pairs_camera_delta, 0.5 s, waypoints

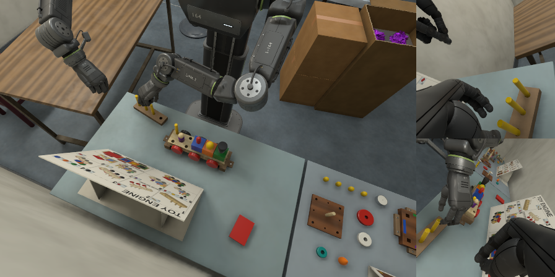R -360 -170 732, -6 46 89, 79 56 -24, 0, tips 8 38 101, 18 39 105, 6 37 57, -8 34 51, -18 33 46. L -231 -149 839, -6 45 89, 92 -32 22, 26, tips 12 -20 104, 20 -58 105, 5 -59 106, -8 -34 56, -18 -32 50. Base. Camera 801, 6 -46 -89

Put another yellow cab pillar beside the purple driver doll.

R: position x=+0 y=+0 z=+0 thumb thumb_x=+1 thumb_y=+0 thumb_z=+0 index index_x=+1 index_y=+0 index_z=+0 middle middle_x=+0 middle_y=+0 middle_z=+0 ring ring_x=+0 ring_y=+0 ring_z=+1 little little_x=+0 little_y=+0 little_z=+0 | L: position x=-4 y=+15 z=+35 rotation rx=+0.0 ry=-0.2 rz=+0.2 grip=+1 thumb thumb_x=+0 thumb_y=+0 thumb_z=+0 index index_x=+0 index_y=+0 index_z=+0 middle middle_x=+0 middle_y=+0 middle_z=+0 ring ring_x=+0 ring_y=+0 ring_z=+0 little little_x=+0 little_y=+0 little_z=-1 | base forward=+0 left=+0 turn_left=+0.0
